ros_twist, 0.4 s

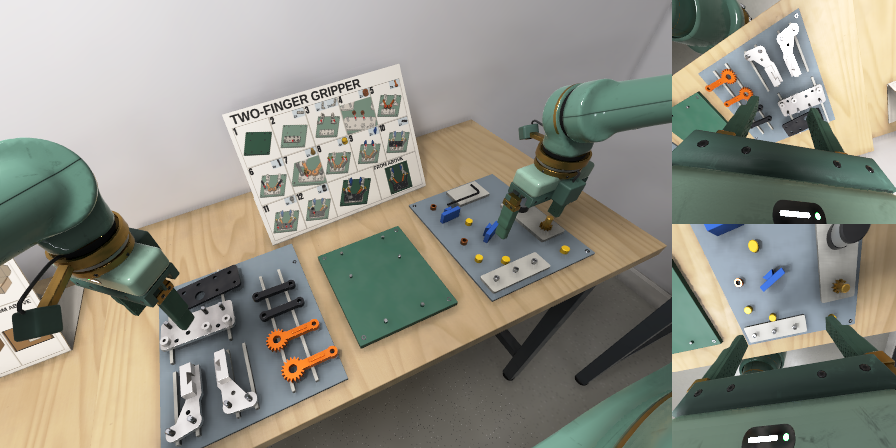R 419 -266 105, 1 0 -100, -2 -100 0, 110. L 458 344 197, 0 1 -100, 65 76 1, 68. Base. Camera 161 178 556, 67 -20 -72, -39 -92 -10

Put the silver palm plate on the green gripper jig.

right_twist: {linear: {x: -0.002, y: 0.000, z: -0.004}, angular: {x: 0.00, y: 0.00, z: 0.00}}
right_gripper: {position: 0.110}
left_twist: {linear: {x: 0.143, y: 0.022, z: -0.214}, angular: {x: 0.00, y: 0.00, z: -1.48}}
left_gripper: {position: 0.068}
cmd_vel: {linear: {x: 0.000, y: 0.000}, angular: {z: 0.000}}
